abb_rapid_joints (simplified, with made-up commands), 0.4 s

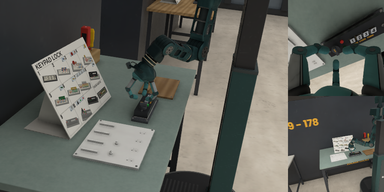R joints -63 3 109 -21 -79 -150, 280 305 84, 0 -3 -100, -86 -51 2, 39, tips 0 -28 137, 24 14 136, -24 14 136. Torso joints 796. Base. Camera 1 1753 744, 17 -90 -40, -97 -22 9
MoveAbsJ [-63.1,3.0,108.7,-21.2,-78.7,-149.8], v10, fine, tool0;
g_MoveTo 38.7;
Set_thumb [0.0,-27.7,136.7];
Set_index [24.0,13.9,136.4];
Set_middle [-23.9,13.8,136.5];
Set_torso [795.5];
Set_base [0.0,0.0,0.0];

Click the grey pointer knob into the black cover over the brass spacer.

MoveAbsJ [-58.2,9.3,120.1,-18.0,-94.1,-159.8], v300, fine, tool0;
g_MoveTo 38.9;
Set_thumb [0.0,-27.6,136.7];
Set_index [24.6,14.3,136.1];
Set_middle [-23.9,13.9,136.4];
Set_base [0.2,0.0,0.0];
